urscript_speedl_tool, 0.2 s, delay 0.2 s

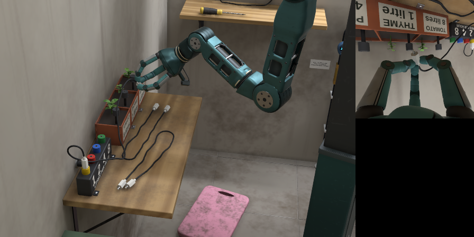R -107 801 1498, -84 50 -20, -8 -49 -87, 4, tips 0 -7 147, 17 10 152, -4 3 148. Base. Camera 955, 1 53 85, 100 -2 0

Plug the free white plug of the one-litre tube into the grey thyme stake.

speedl(in_tool([-0.044, 0.002, 0.040, -0.16, -0.57, 0.28]), a=5)
rq_move(186)
set_thumb([0.000, 0.000, 0.000])
set_index([0.000, 0.000, 0.000])
set_middle([0.000, 0.000, 0.000])
set_base([0.000, 0.000, 0.00])
